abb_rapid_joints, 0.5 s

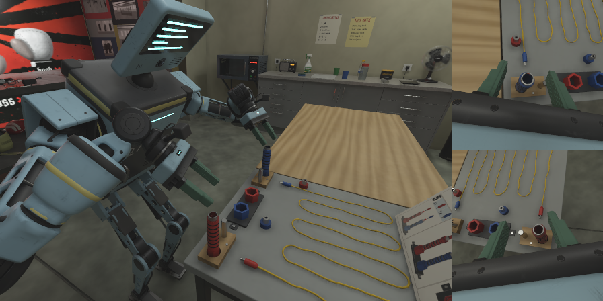R joints 92 53 -40 135 -121 88 48, 512 -203 202, 70 27 -67, 33 -94 -4, 62. L joints 85 47 -38 134 49 -97 -133, 521 208 169, 69 -16 -70, -24 -97 -1, 62. Torso joints 354. Base. Camera 721 -535 497, -41 80 -45, 89 46 1
T_ROB_R: MoveAbsJ [92.1,52.9,-39.8,134.6,-121.2,88.3,47.6], vmax, fine, tool0;
T_ROB_R: g_MoveTo 61.9;
T_ROB_L: MoveAbsJ [85.5,46.8,-37.5,133.8,49.5,-96.7,-132.9], vmax, fine, tool0;
T_ROB_L: g_MoveTo 62.1;
Set_torso [354.3];
Set_base [0.0,0.0,0.0];

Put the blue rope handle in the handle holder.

T_ROB_R: MoveAbsJ [90.5,50.8,-43.9,134.6,-127.8,91.6,51.5], vmax, fine, tool0;
T_ROB_L: MoveAbsJ [85.4,46.9,-37.5,133.8,49.5,-96.5,-133.0], vmax, fine, tool0;
Set_base [0.1,-0.2,0.0];
